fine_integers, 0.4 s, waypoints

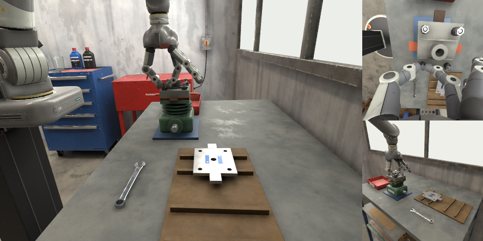R 524 4 191, 0 0 -100, 100 -6 0, 8, tips 0 -17 175, 30 119 162, 0 14 177, -30 119 161. Camera 608 -696 308, -4 94 -35, 100 3 -5
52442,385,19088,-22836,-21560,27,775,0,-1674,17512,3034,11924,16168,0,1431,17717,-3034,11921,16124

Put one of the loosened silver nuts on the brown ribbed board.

52465,327,19377,-21120,-23243,32,0,0,-713,17112,3034,10706,17041,0,-111,17041,-3034,10632,16981
